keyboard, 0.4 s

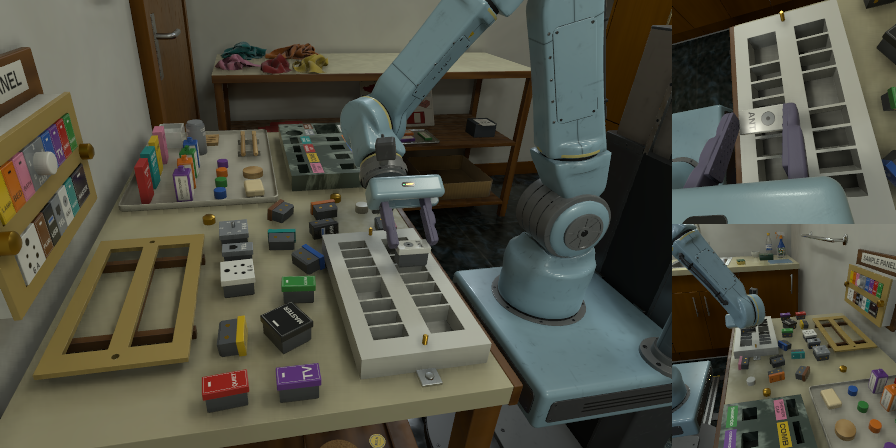R 89 310 524, 15 58 -80, -98 0 -18, 43. Camera 388, 1 48 87, 100 -2 0

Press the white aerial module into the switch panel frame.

> d2 f1 w2 x10
